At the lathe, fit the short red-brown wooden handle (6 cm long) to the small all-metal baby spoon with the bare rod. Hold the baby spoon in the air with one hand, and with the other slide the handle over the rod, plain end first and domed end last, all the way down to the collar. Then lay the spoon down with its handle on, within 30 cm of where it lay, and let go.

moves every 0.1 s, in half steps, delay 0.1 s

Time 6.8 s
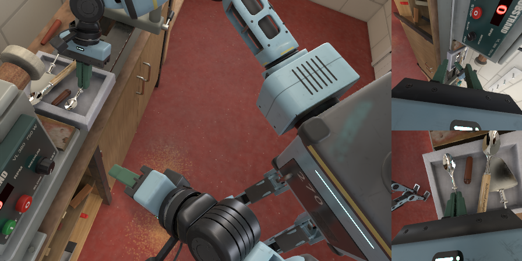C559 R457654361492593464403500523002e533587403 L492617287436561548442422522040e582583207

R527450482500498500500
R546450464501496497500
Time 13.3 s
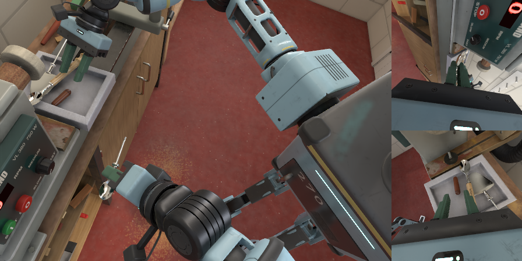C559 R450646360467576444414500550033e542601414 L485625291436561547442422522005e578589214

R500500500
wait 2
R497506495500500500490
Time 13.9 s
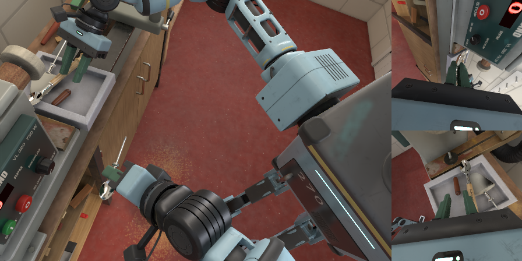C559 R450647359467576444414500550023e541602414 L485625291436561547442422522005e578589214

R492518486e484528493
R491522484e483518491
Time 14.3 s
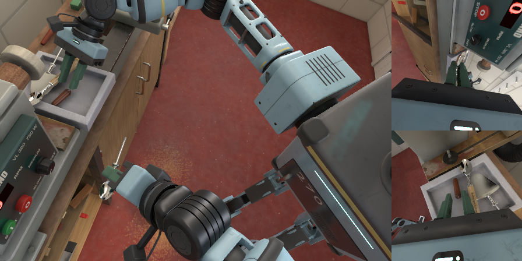C559 R448651356468576444414500550023e539607413 L485625291436561547442422522005e578589214

R490528483e483470482
R492520486e485484486
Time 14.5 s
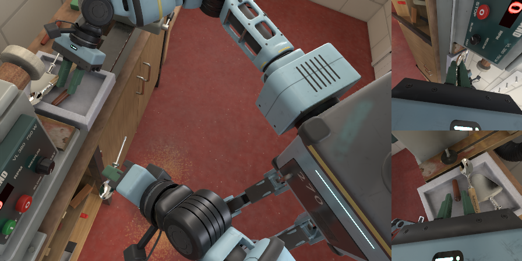C559 R446654354468577445414500551023e537604411 L485625291436561547442422522005e578589214

R494514490
R495512491500500500500
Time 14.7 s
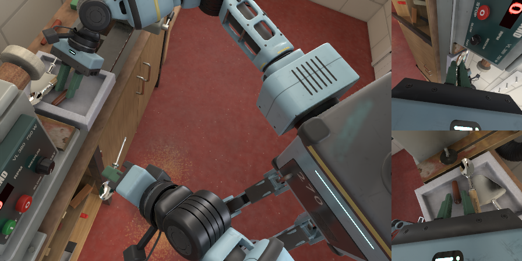C559 R446656353468577445414500551023e535602410 L485625291436561547442422522005e578589214

R497508495
hold
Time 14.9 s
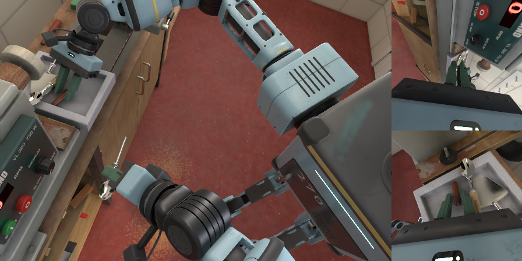C559 R445657352468577445414500551023e534601409 L485625291436561547442422522005e578589214

hold
R500500500500500500477
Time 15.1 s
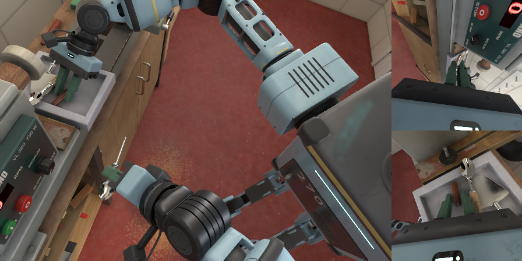C559 R445657352468577445414500551023e534601408 L485625291436561547442422522005e578589214

hold
hold
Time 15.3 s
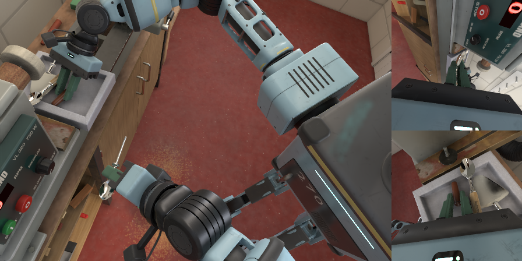C559 R445657352468577445414500551016e534601408 L485625291436561547442422522005e578589214

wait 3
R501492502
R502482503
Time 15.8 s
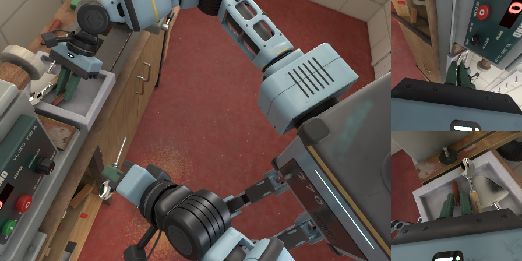C559 R445657352468577445414500551016e534600409 L485625291436561547442422522005e578589214

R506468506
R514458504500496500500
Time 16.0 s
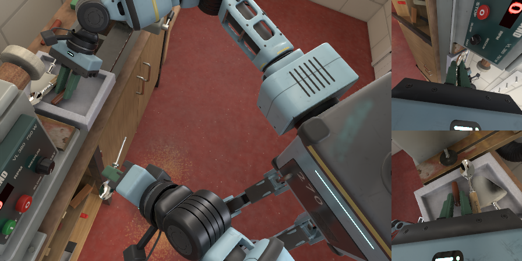C559 R445656352468577445414500551016e534600409 L485625291436561547442422522005e578589214

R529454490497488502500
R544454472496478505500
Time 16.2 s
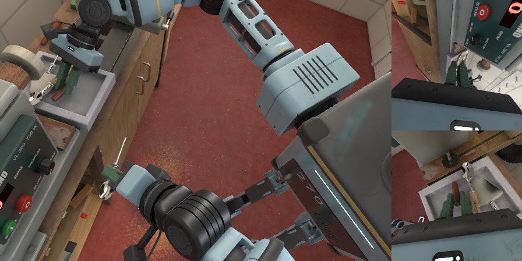C559 R446651352468577445413500550016e536601410 L485625291436561547442422522005e578589214

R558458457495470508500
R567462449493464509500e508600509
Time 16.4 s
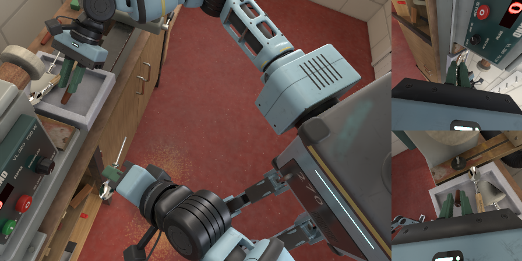C559 R452645349472575440409498541013e538610413 L485625291436561547442422522005e578589214

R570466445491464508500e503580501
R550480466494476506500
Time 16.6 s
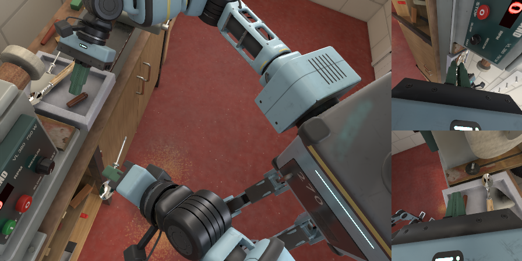C559 R458642344476573436405497532000e538615413 L485625291436561547442422522005e578589214

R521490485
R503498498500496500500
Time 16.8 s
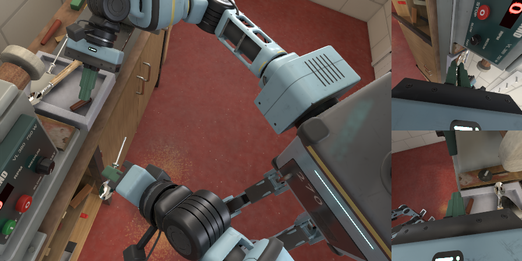C559 R464639339481571432403495522000e539621413 L485625291436561547442422522005e578589214

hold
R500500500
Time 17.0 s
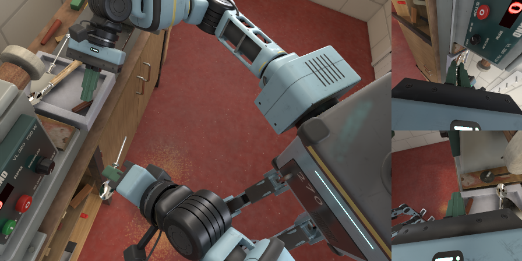C559 R464639339482571432402495521000e539620413 L485625291436561547442422522005e578589214

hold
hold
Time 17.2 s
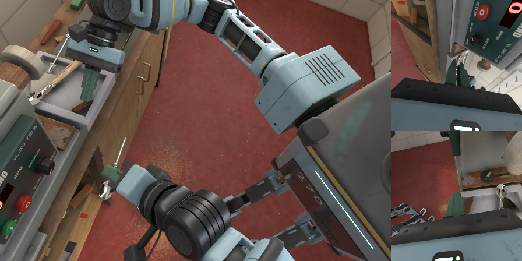C559 R464639339482571432402495521000e539620413 L485625291436561547442422522005e578589214

R500500507502504499533
R499500514502508499500
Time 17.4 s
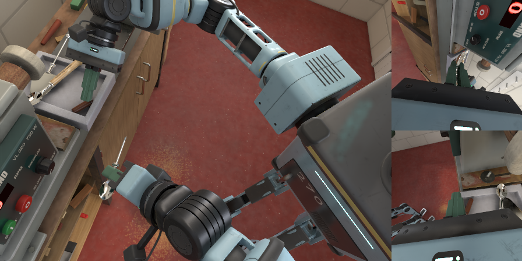C559 R464639340481571433403495522002e539621413 L485625291436561547442422522005e578589214

R499502526502514496500
R499502538504518495500
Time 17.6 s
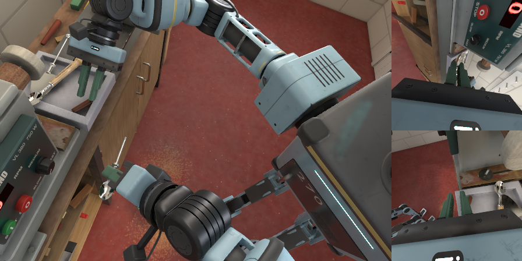C559 R464639341480572433403495524023e539623413 L485625291436561547442422522005e578589214

R500504551506526494500
R498504559508532493500
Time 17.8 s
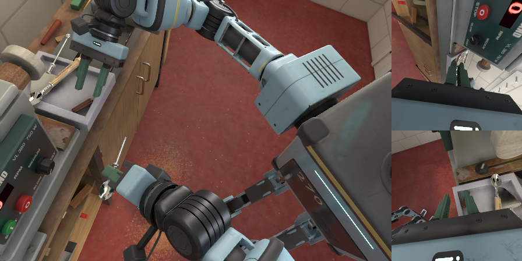C559 R464639346476573436405497532033e540627413 L485625291436561547442422522005e578589214

R497508558509534492500
R497510546509534492500
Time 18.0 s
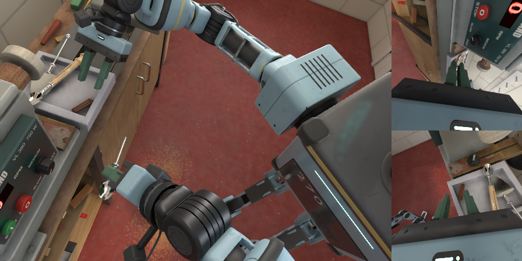C559 R464640353470576442410498544033e542632414 L485625291436561547442422522005e578589214

R494516517507534491500
R490520494508532493500
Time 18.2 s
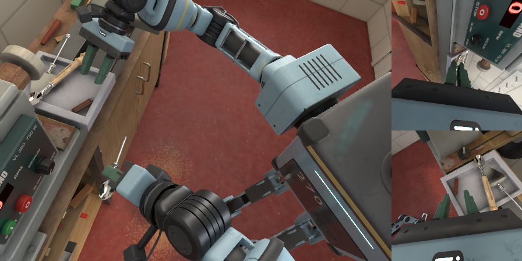C559 R463642357464579450418500558033e544634414 L485625291436561547442422522005e578589214

R493516483506520494500
R495510484502512496500
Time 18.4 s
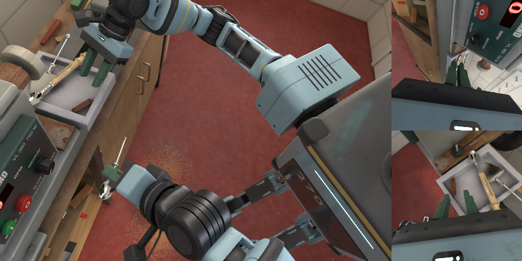C559 R462644355462581455424500565033e544632414 L485625291436561547442422522005e578589214

R498510492502508499500e494508494
R498512497502508499500e484550472
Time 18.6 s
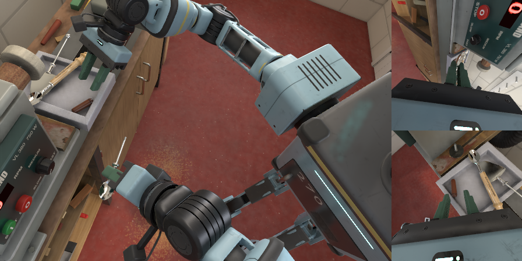C559 R462644354461581456425500567033e543632414 L485625291436561547442422522005e578589214

R496508486502508499500e470578448
R493504476502506499500e461584430
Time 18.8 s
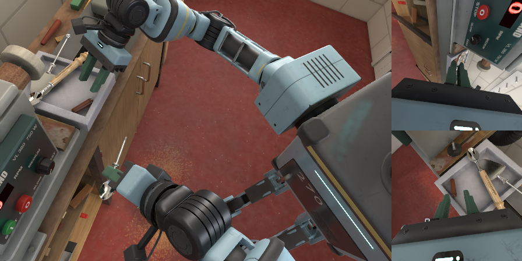C559 R462646354460582458428500569033e542637412 L485625291436561547442422522005e578589214

R493506476502506499500e459578419
R497504483502504499500e473552439
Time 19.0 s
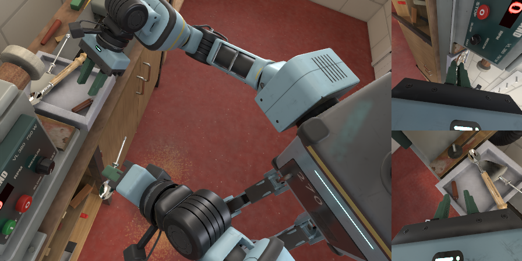C559 R461646351460582460430500571033e536650400 L485625291436561547442422522005e578589214

Re489520474
hold
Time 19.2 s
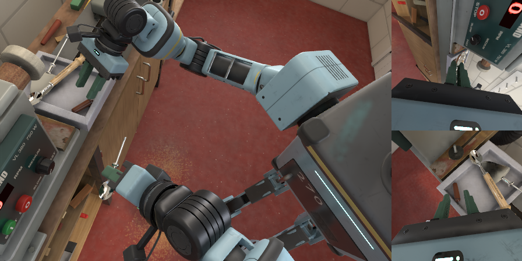C559 R461646350460582460430500571033e535652397 L485625291436561547442422522005e578589214

hold
hold
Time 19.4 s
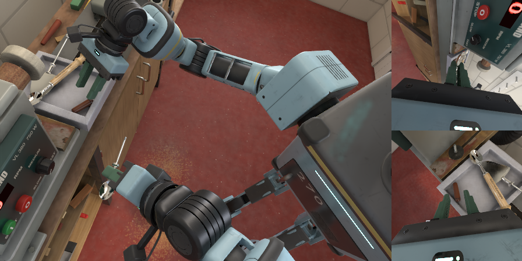C559 R461646350460583460430500571033e534653397 L485625291436561547442422522005e578589214

hold
R496506498500500500491
R493512492
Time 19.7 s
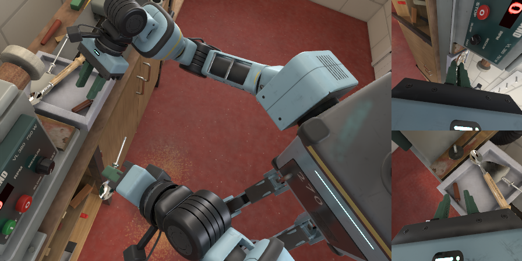C559 R461646350460583460430500571033e534652397 L485625291436561547442422522005e578589214

R487518487
R484524484502502499500
